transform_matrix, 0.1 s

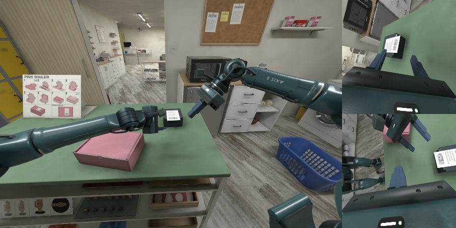R 455 -222 1071, 11 63 -77, 98 -17 0, 0. L 560 -131 994, 52 -69 -51, -58 15 -80, 66. Base. Head -18 31. Camera 115 -28 1306, 81 -26 -52, -31 -95 0
right matrix: 0.131 0.985 0.114 0.455 0.755 -0.174 0.633 -0.222 0.643 0.003 -0.766 1.071; gripper: 0.000
left matrix: -0.622 -0.584 0.521 0.560 -0.712 0.146 -0.687 -0.131 0.325 -0.798 -0.507 0.994; gripper: 0.066
base: 0.000 0.000 0.000
head: -0.312 0.548

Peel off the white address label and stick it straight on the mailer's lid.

right matrix: 0.131 0.985 0.114 0.455 0.755 -0.173 0.633 -0.222 0.643 0.004 -0.766 1.071
left matrix: -0.644 -0.527 0.555 0.574 -0.705 0.126 -0.698 -0.147 0.298 -0.840 -0.453 0.970; gripper: 0.030
head: -0.310 0.550
